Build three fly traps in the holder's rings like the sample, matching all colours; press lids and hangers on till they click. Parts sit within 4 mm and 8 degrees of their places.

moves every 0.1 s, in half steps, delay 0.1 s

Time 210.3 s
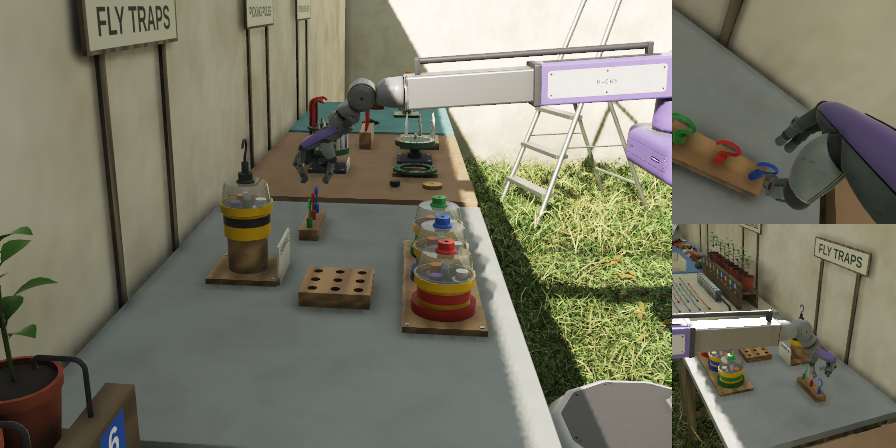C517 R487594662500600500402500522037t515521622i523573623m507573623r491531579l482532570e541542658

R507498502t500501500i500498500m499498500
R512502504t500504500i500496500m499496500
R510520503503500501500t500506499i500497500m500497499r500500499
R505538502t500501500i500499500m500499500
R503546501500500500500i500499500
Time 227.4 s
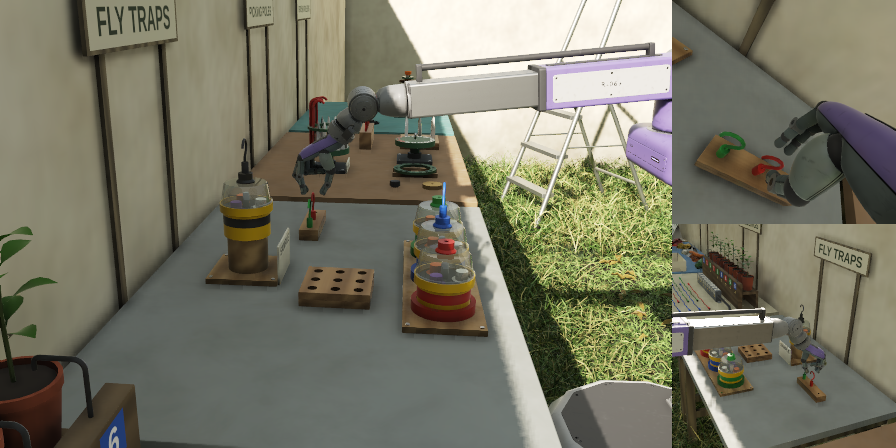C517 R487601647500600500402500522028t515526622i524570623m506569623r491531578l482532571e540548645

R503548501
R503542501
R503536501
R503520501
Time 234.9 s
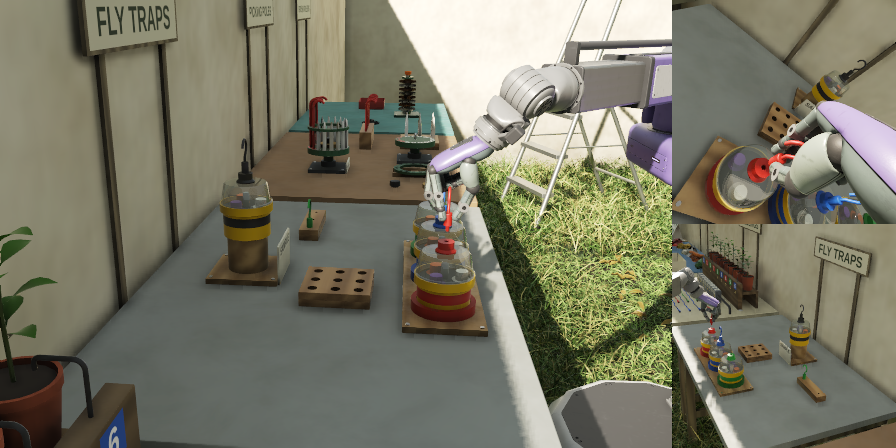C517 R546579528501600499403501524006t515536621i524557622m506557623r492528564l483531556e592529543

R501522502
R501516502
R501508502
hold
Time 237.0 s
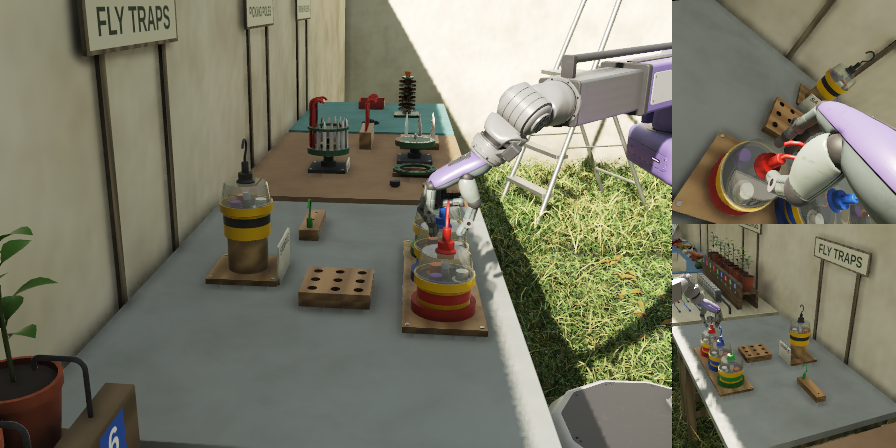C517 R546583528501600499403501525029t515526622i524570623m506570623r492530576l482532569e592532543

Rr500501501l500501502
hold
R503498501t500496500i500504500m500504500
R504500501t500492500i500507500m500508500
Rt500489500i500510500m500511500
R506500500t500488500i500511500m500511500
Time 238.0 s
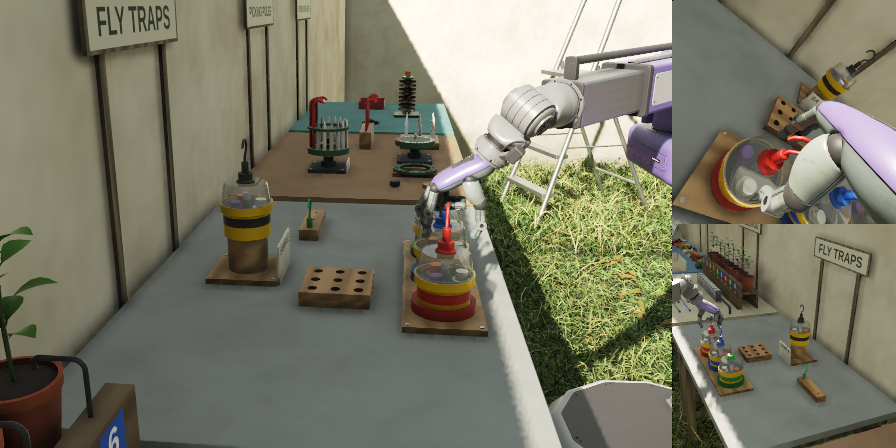C517 R548584528501600500403501525069t515506622i524590623m506590623r492532578l482532570e594533543

R508504499
R508504499
R509506501
R508508499
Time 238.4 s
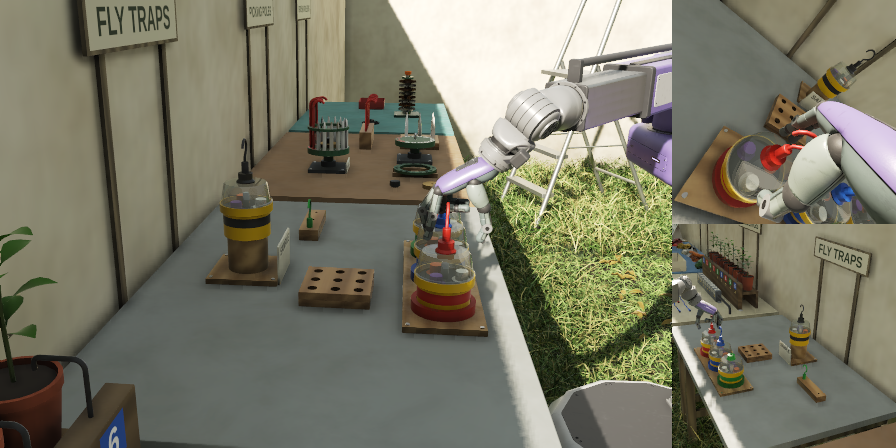C517 R549585527501600500403500525072t515504622i524591623m506591623r492532578l482532570e595534542

R506510500
R504510501
R503512501
R503514501
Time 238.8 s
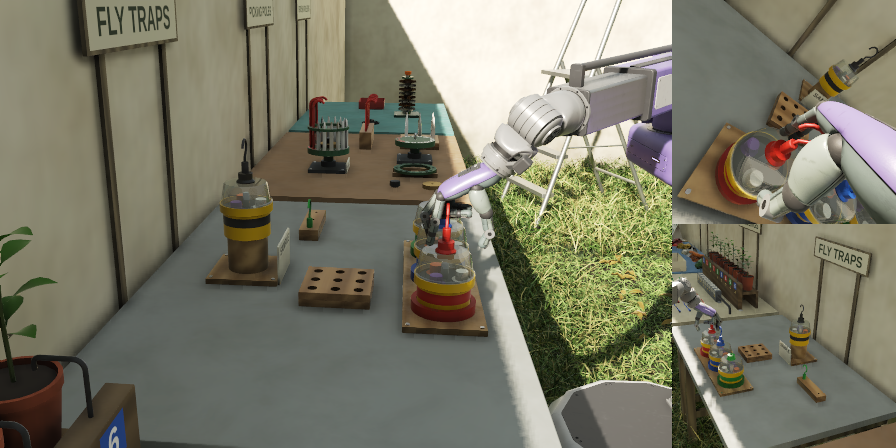C517 R550588527501600500403501525072t515504622i524591623m506591623r492532578l482532570e596536542

R503514501
R501514502
R501520502500500500500
R501524502
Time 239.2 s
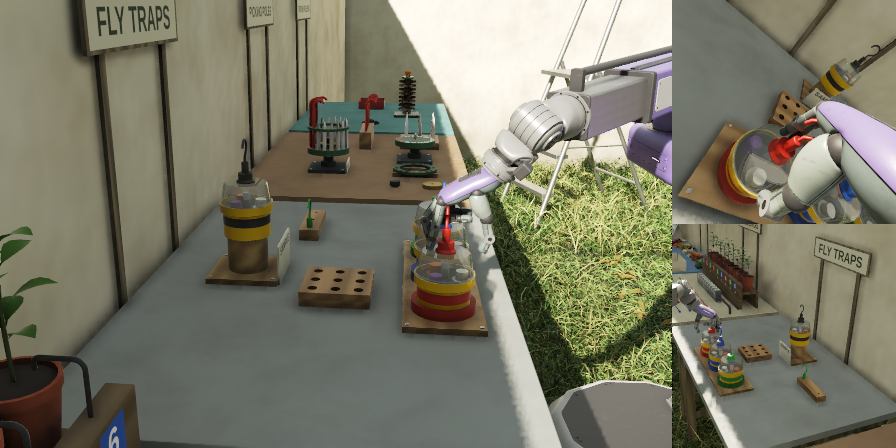C517 R550590527499600500403499524072t515504622i524591623m506591623r492532578l482532570e596538542

R501526502
hold
R501516504
R499500504
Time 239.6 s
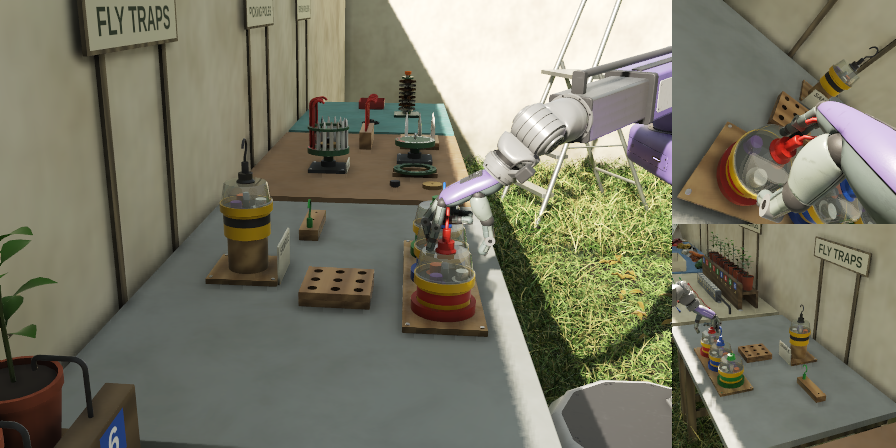C517 R550590527498600501403498524072t515504622i524591623m506591623r492532578l482532570e596539541

R499492503
R499492503
hold
hold
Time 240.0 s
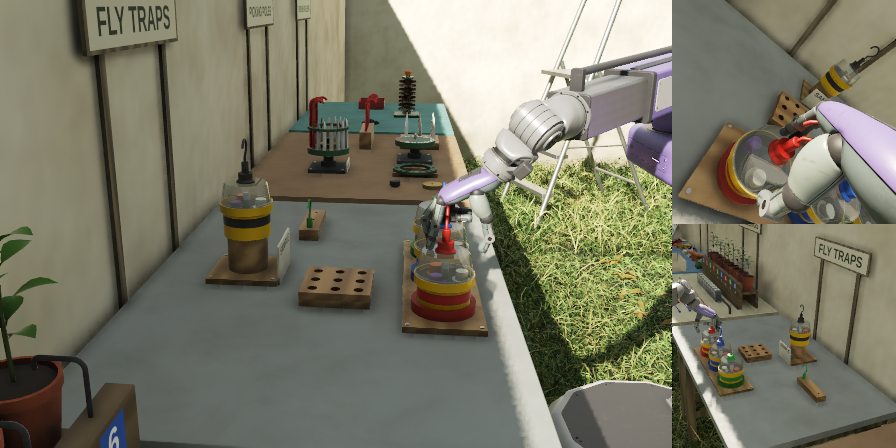C517 R550589527500600500403500524072t515504622i524591623m506591623r492532578l482532570e596537542

hold
R501476504t500502500i500497500m500497500
R501450502t500506500i500493500m500493500
R501420502t500509500i500490500m500490500
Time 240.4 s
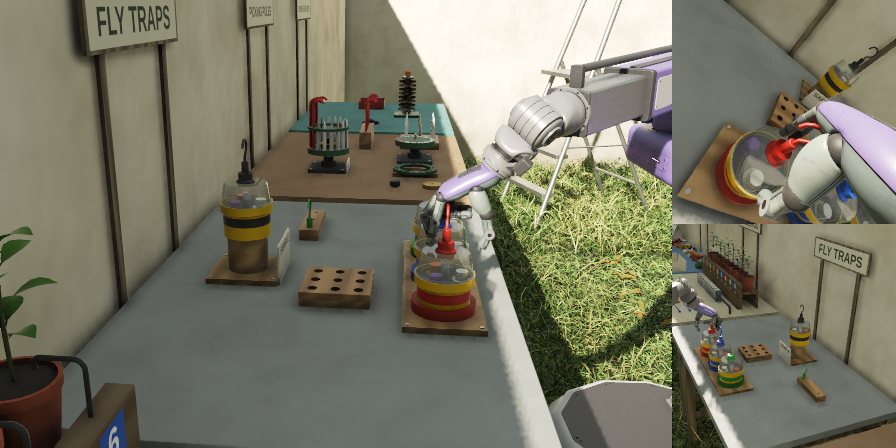C517 R550585527500600500403500525067t515506622i524588623m506588623r492532578l482532570e596533542

R503400501t500510500i500489500m500489500
R501384504t500509500i500489500m500489500
R498382507i500489500m500489500
R484404529t500505500i500495500m500495500
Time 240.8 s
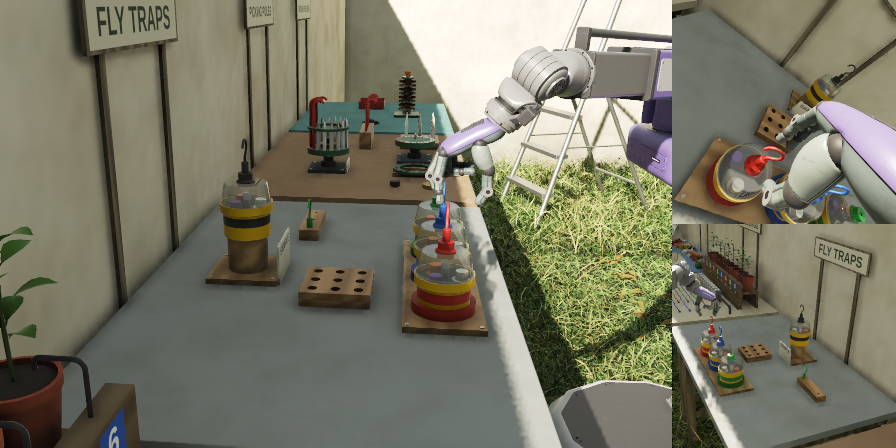C517 R550563528500600500403500524042t515517622i524574623m506575623r492532578l482532570e596515543

R469434553t500506500i500496500m500495500
R450464583t500507500i500498500
R439488601500498500500t500497500i500499500
R433508614t501503499i499495500m500496499r500499498l501500499
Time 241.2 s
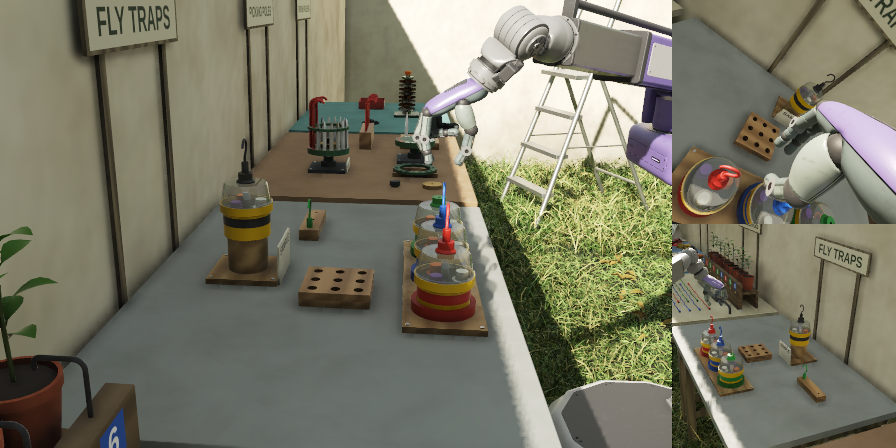C517 R541554542501600500403501524033t515522622i524570623m506570623r492532578l482532570e588507555

R432520616t500502500i500499500m500499500r500500499l500500501
R433526614t500503500i500501500m500499500l500500501
R433530614t500507499i500499500m500498499r500499498l500500499
R434534611t500502500i500501500m500501500r499500500l500500501
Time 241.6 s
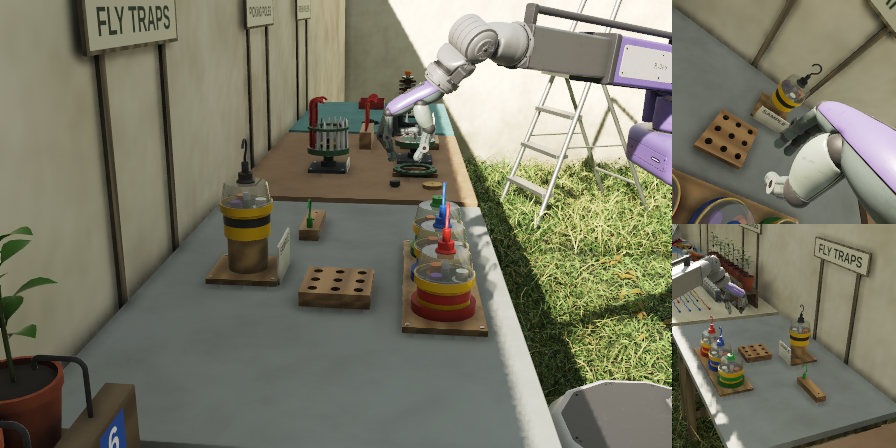C517 R527559565501600500403501523029t515524622i524569623m506568623r492531578l482532570e576512575

R436538610t500503500i500499500m500499500l501500500
R436540610501498502500t500499501i500501500m500502501r500500501
R434544611
R436546609
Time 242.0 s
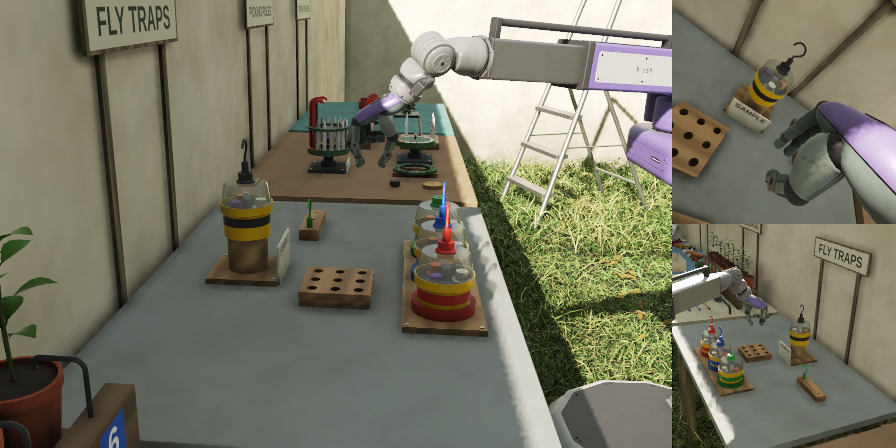C517 R513568587501600500403501522028t515526622i524569623m506569623r491531578l482532570e564519594

R437546608l500500501
R437548608
R439548605
R439552605
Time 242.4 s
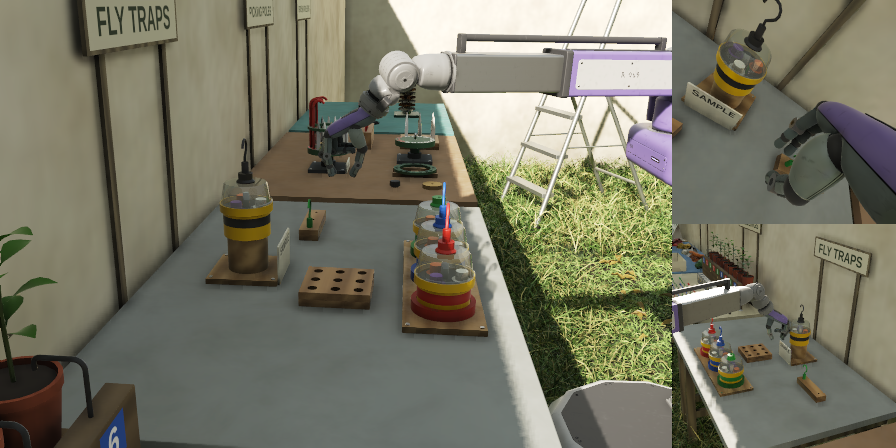C517 R500578609501600500403501522028t515526622i524569623m506569623r492531579l482532571e552528612

R440554603
R446556595500498500500
R453552584
R466544560
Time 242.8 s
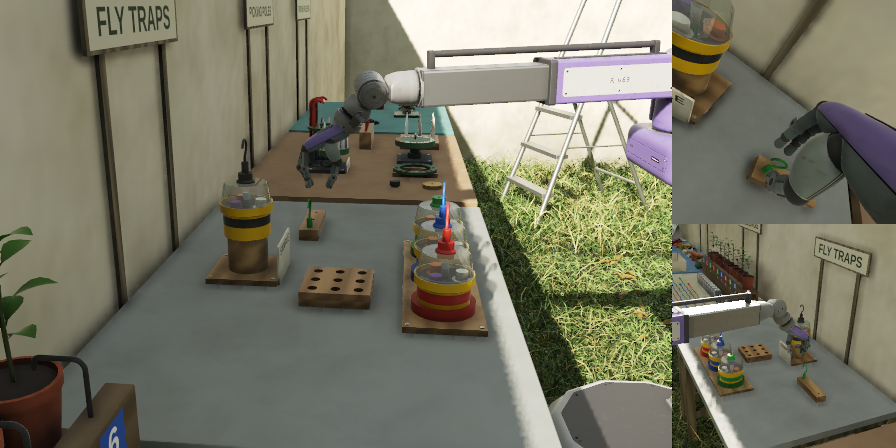C517 R488590628501600500402501521028t515526622i524569623m506569623r492531579l482532571e541538628

R481532536
R493518517
R500506506
hold
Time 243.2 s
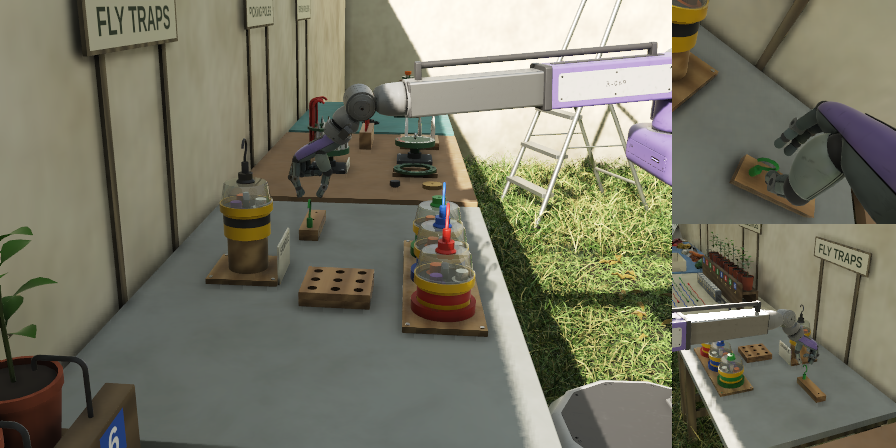C517 R485595632501600500402501521028t515526622i524569623m506569623r492531579l482532571e538542632

hold
R504500499499500503500
R504506499
R504526499
R503546501
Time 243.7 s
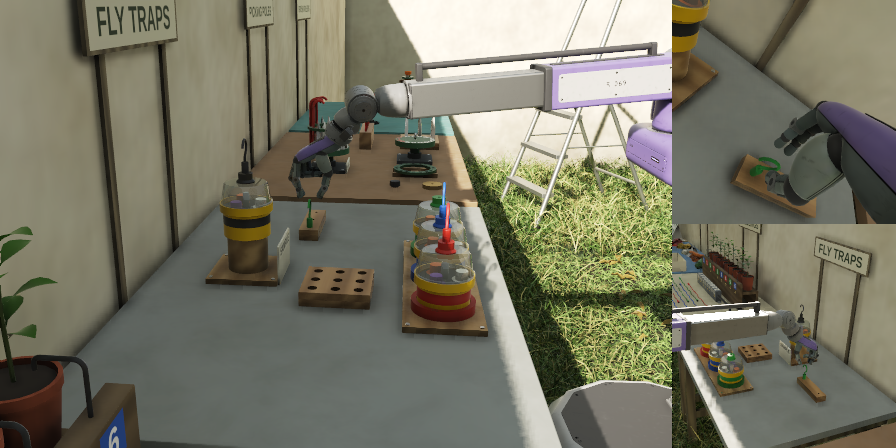C517 R486596632500600500402500521028t515526622i524569623m506569623r492531579l482532571e539545632

R501554502
R501550502
R503542501
R503534501501500502500
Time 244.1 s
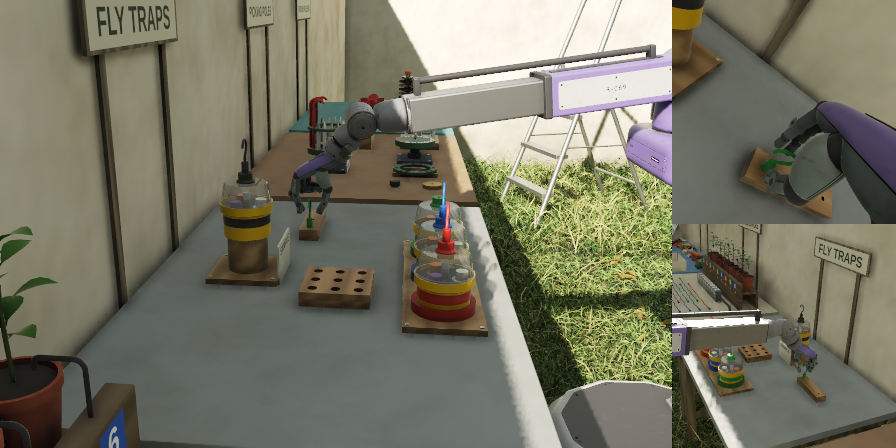C517 R485607632500600500402500522028t515526622i524569623m506569623r492531579l482532571e538554632

R503520501
hold
hold
hold
